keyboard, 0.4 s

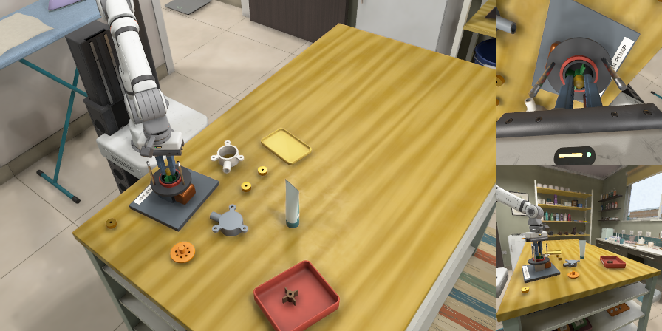R -293 913 931, 0 100 -1, -100 0 8, 15. Camera 1025, -5 70 71, 100 7 0

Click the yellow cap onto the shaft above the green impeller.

> f8 x15
